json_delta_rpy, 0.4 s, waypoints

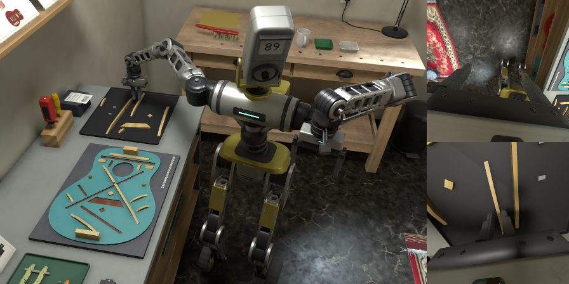R -222 -685 55, 0 0 -100, 22 -98 0, 17. L 341 265 425, 0 0 -100, 0 -100 0, 110. Base. Camera 1215 310 1181, -72 -29 -64, -39 92 3

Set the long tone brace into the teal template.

{"right": {"position": {"x": -1.8, "y": -0.1, "z": -30.7}, "rotation": {"roll": -0.1, "pitch": 0.3, "yaw": 0.0}}, "left": {"position": {"x": 0.2, "y": 0.1, "z": -0.1}}}
